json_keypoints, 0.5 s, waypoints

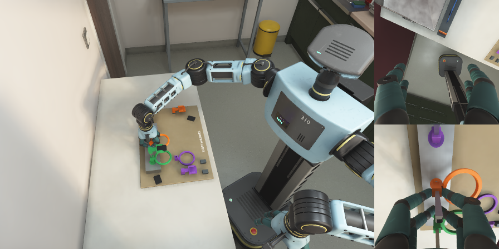R 547 -372 85, -3 0 -100, -92 38 3, 11, tips 19 -13 130, 19 14 130, -19 6 128, -19 -6 127. L 441 266 355, 0 0 -100, 0 -100 0, 112, tips 19 66 131, 19 -66 131, -19 -66 131, -19 66 131. Base. Camera 741 283 1066, -32 -53 -78, -86 52 0
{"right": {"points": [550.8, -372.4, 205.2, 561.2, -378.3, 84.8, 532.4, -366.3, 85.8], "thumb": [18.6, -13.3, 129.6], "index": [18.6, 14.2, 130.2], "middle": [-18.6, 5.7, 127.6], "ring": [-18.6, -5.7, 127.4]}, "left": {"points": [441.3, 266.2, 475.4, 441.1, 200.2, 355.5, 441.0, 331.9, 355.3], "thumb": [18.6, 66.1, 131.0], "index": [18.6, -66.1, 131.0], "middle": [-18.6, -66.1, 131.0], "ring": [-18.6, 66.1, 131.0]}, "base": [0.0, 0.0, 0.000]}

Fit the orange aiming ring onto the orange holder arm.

{"right": {"points": [549.2, -372.0, 234.4, 583.0, -386.8, 113.4, 508.3, -356.2, 115.6], "thumb": [18.6, -38.5, 130.8], "index": [18.6, 39.8, 130.3], "middle": [-18.6, 34.8, 130.9], "ring": [-18.6, -34.9, 130.8]}, "left": {"points": [442.5, 264.8, 475.5, 442.3, 198.9, 355.5, 442.2, 330.6, 355.5]}, "base": [0.1, 0.1, 0.000]}
